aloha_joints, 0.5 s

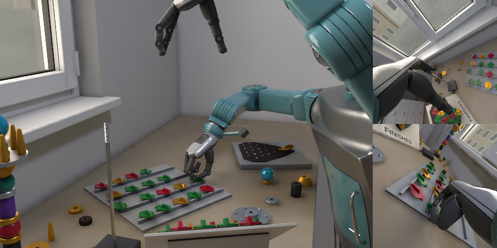R joints 101 68 -82 133 63 -55 40, 527 -185 19, 6 9 -99, 84 53 10, 0, tips 18 36 107, 19 53 108, 7 43 74. L joints 159 16 -80 66 94 -105 52, 561 87 416, 0 0 -100, -100 0 0, 96, tips 15 12 123, 21 -106 124, 4 -106 125. Torso joints 82. Base. Camera 618 846 464, -5 -96 -26, -100 6 -1
[2.768, 0.274, -1.396, 1.154, 1.637, -1.840, 0.904, 1.00, 0.015, 0.012, 0.123, 0.021, -0.106, 0.124, 0.004, -0.106, 0.125, 1.768, 1.188, -1.423, 2.316, 1.094, -0.962, 0.698, 0.00, 0.018, 0.036, 0.107, 0.019, 0.053, 0.108, 0.007, 0.043, 0.074, 0.082, 0.000, 0.000, 0.000]

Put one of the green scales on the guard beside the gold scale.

[2.768, 0.274, -1.396, 1.155, 1.637, -1.840, 0.904, 1.00, 0.015, 0.012, 0.123, 0.021, -0.106, 0.124, 0.004, -0.106, 0.125, 1.790, 1.191, -1.407, 2.318, 1.135, -0.981, 0.682, 0.00, 0.018, 0.040, 0.104, 0.020, 0.048, 0.105, 0.007, 0.043, 0.070, 0.082, 0.000, 0.000, 0.000]
